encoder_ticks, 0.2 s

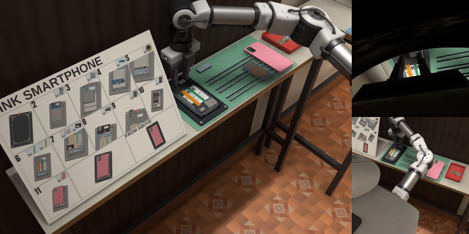R joints 11 101 -84 75 -81 99 -120, 772 279 42, 0 0 -100, 9 -100 0, 33. Torso joints 556. Base. Camera 95 782 783, 55 -40 -74, -58 -81 1
2168,3195,1094,2901,1125,3170,686,33,556,0,0,2048

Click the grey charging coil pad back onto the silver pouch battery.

2236,3194,1118,2977,1132,3181,698,57,555,0,0,2048
